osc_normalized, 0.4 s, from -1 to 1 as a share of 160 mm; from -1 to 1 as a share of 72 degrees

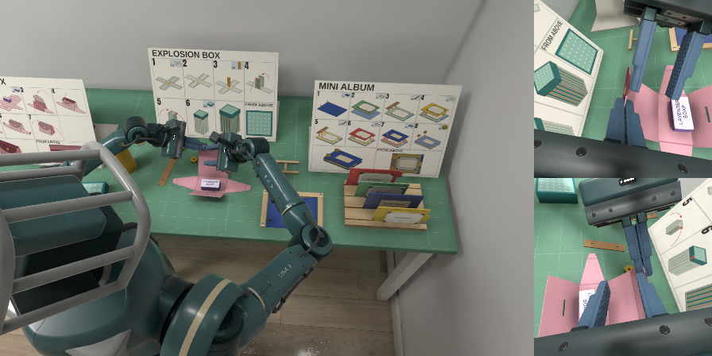R 507 89 116, -1 79 -61, 88 29 37, 37. L 533 131 107, 47 -63 -62, -88 -28 -38, 0. Base. Camera -4 -377 1056, 46 24 -85, 43 -90 -3

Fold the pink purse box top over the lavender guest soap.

[-0.003, -0.005, -0.005, 0.000, 0.000, 0.000, 0.32, 0.000, 0.000, 0.000, 0.000, 0.000, 0.000, 1.00, 0.000, 0.000, 0.000]
